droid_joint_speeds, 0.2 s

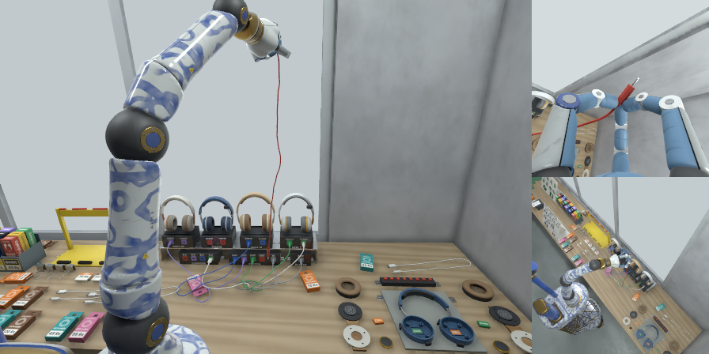R joints 23 6 -11 49 17 48 47, 559 -259 860, 91 -36 -21, -22 -84 49, 4, tips 0 -12 132, 6 8 131, -6 5 131. Torso joints 589. Base. Camera -318 -284 784, 94 8 -33, 7 -100 -4

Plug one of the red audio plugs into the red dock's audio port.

[0.13, -0.39, -0.05, 0.72, 0.25, -0.26, -0.35, 1.00, 0.000, 0.000, 0.000, 0.000, 0.000, 0.000, 0.000, 0.000, 0.000, 0.000, 0.000, 0.000, 0.00]
